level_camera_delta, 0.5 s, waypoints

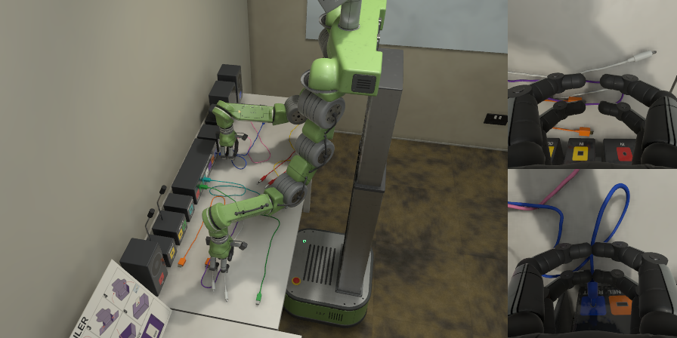R -159 1365 1494, 5 100 -1, -23 0 -97, 0, tips 19 -7 131, 18 7 132, -18 7 131, -18 -8 131. L -160 1324 895, 0 100 0, -23 0 -97, 14, tips 19 15 130, 18 -15 130, -18 -16 130, -18 15 130. Base. Camera 2249, -3 70 72, 100 4 0

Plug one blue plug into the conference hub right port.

R488498503500500500501t500517487i500474479m500475481r500525481 L499500500500500500499t500500500i500499500m500500500r500501500 B500500500
